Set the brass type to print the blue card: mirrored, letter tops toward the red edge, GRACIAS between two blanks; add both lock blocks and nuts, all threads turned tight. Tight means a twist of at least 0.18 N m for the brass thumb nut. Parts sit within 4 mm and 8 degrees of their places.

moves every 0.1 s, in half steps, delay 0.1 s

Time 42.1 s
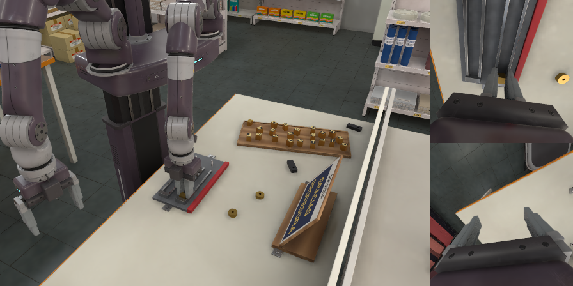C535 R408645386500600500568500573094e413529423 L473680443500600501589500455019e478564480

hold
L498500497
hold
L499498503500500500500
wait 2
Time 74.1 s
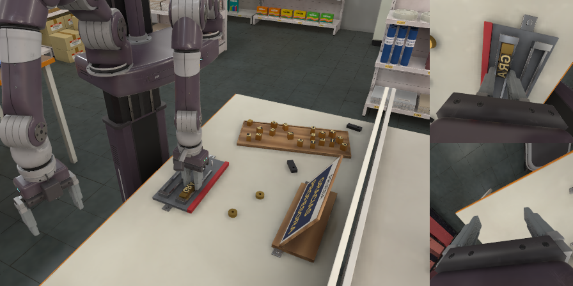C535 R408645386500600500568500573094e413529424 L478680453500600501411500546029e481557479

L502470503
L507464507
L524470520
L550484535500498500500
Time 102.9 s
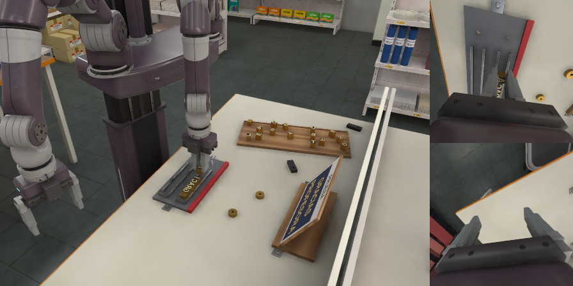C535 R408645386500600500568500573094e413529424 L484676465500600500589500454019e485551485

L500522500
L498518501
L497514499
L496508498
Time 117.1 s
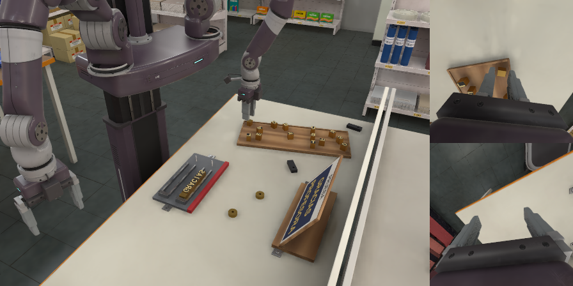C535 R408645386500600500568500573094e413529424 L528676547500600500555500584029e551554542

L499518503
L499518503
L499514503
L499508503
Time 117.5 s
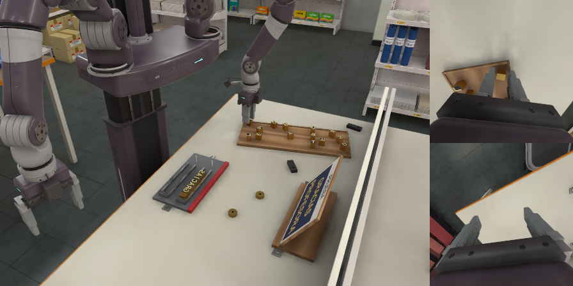C535 R408645386500600500568500573094e413529424 L528680547500600500555500584029e552558542

L499502503499498498471
L499500503
hold
hold
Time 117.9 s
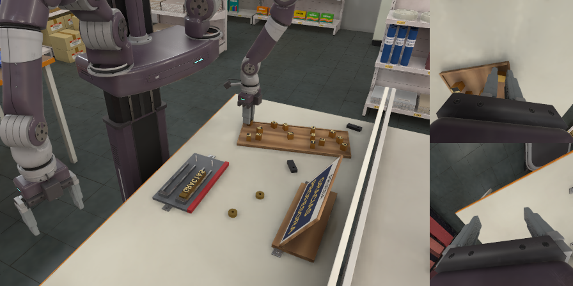C535 R408645386500600500568500573094e413529424 L528681547501600500554500584019e552558543

hold
L498492501
L498480501
L498466501
L498456501
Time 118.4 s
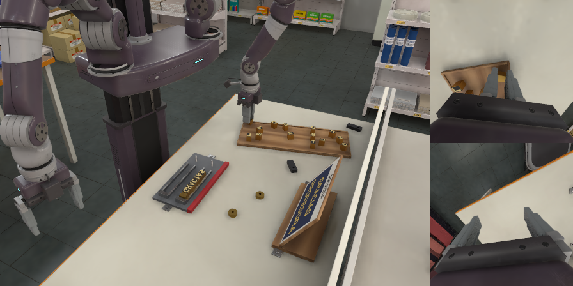C535 R408645386500600500568500573094e413529424 L528678547501600500554500584019e551554543

L495460491500508500500
L485472476498516501500
L470484448498530501500
L458494420500546500500
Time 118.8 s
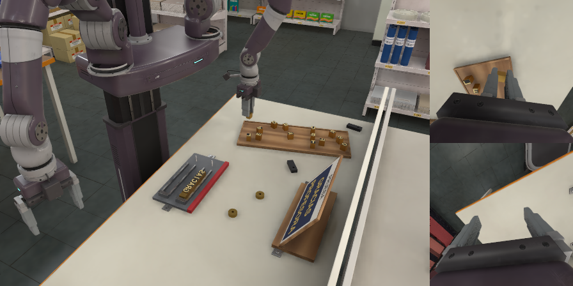C535 R408645386500600500568500573094e413529424 L526671543500600500561500579019e546548532

L447498403500556500500
L441500393498562501500
L439500390498564501500
L440498391499564503500
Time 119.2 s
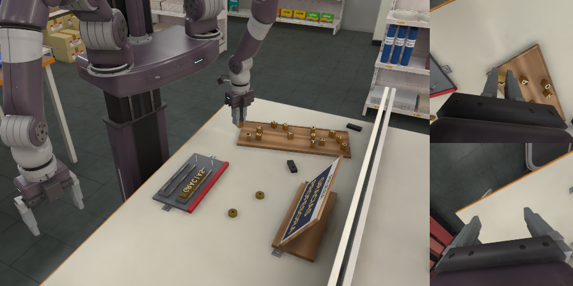C535 R408645386500600500568500573094e413529424 L514670521501600501589499546019e522546502

L441498393498562504500
L442500390497562502500
L442500387498564501500
L444500389499564503500
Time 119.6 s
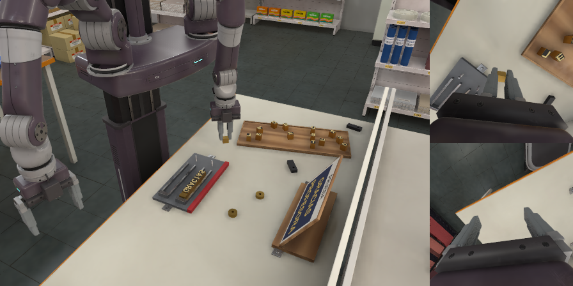C535 R408645386500600500568500573094e413529424 L501670497501600501600499501019e500543491

Re500502500 L447502394499560503500e441504466
L453506409498552501500
L467510436497538499500
L482512464497522499500
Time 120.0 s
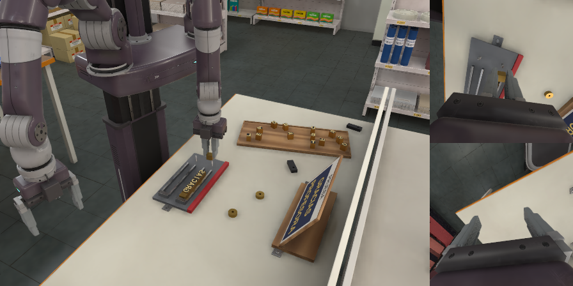C535 R408645386500600500568500573094e413529424 L489671475500600501592500461019e489546486

L493510485498510501500
L498504497
hold
hold
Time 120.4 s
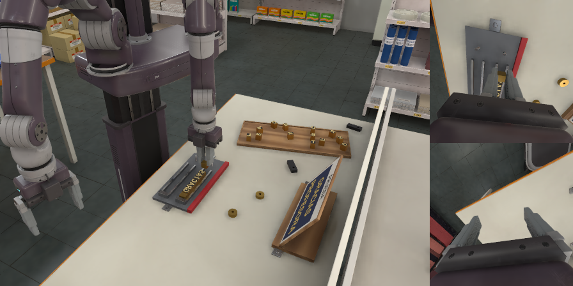C535 R408645386500600500568500573094e413529424 L488673472500600500589500454019e488547485

L501506502
L500516500
L500520500
L498520501
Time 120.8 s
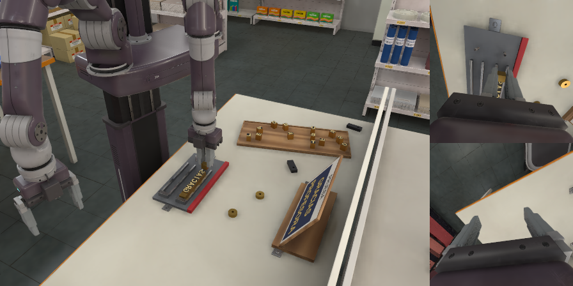C535 R408645386500600500568500573094e413529424 L488676472500600500589500454019e488550484

L497518499
L499514498
L499508498
L498504497
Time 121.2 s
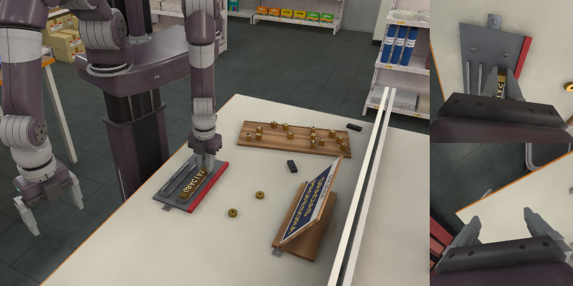C535 R408645386500600500568500573094e413529424 L488680471500600500589500454019e488554483

L497502499
hold
hold
hold
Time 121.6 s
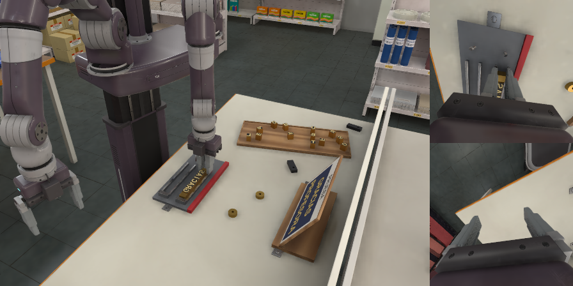C535 R408645386500600500568500573094e413529424 L487680471500600500589500454019e488554483

L499498503
hold
hold
hold
L500498500500500500510
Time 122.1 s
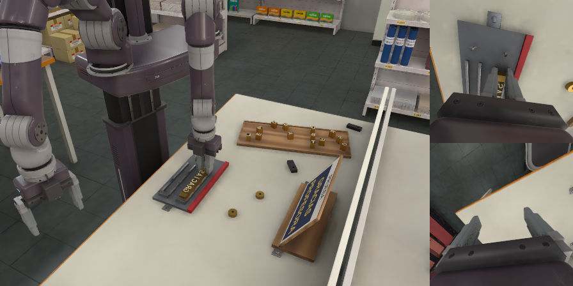C535 R408645386500600500568500573094e413529424 L487680471500600500589500454019e488554483

L498500501
hold
hold
hold
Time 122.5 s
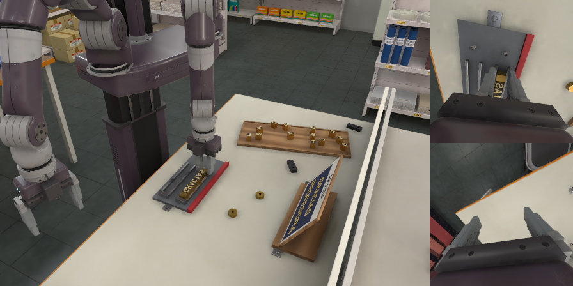C535 R408645386500600500568500573094e413529424 L487680471500600500589500454029e487554483

L501496502
L501492502
L499482503
L500474504
L504466507498498501500
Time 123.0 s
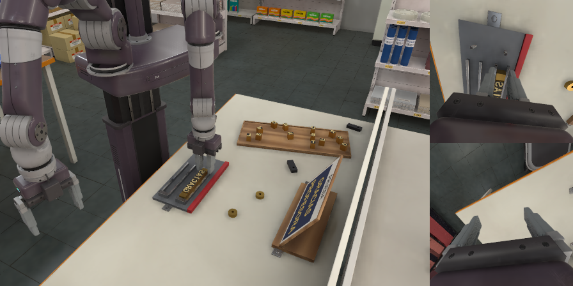C535 R408645386500600500568500573094e413529424 L487678471500600500589500454029e488551484

L514468519500492500500
L532480541500484500500
L550492558500476500500
L560496571500470500500
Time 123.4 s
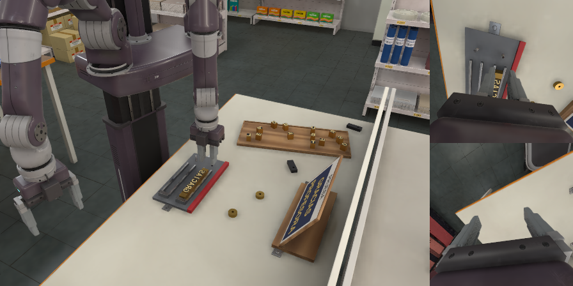C535 R407645386500600500568500573094e413529424 L492672476500600500593500462029e494546486

L563498576500466500500
Re500502500 L564500578500466500500e576500517
L565500580500466500500
L565500580500466500500
